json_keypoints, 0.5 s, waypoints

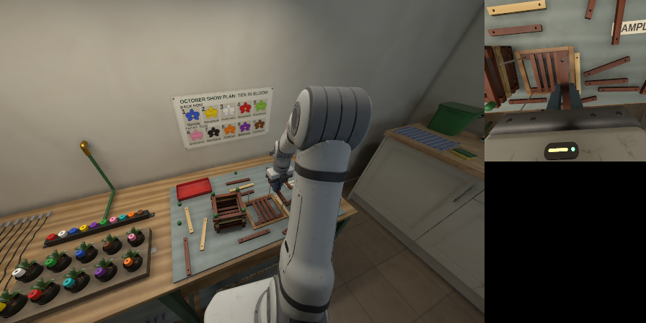R 485 -145 153, 0 0 -100, 15 -99 0, 15. Camera 8 131 726, 77 -17 -62, -22 -98 0
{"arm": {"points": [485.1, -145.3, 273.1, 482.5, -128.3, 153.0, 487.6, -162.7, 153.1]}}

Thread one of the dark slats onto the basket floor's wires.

{"arm": {"points": [483.9, -145.3, 222.1, 483.0, -135.2, 102.1, 485.8, -155.0, 102.1]}}
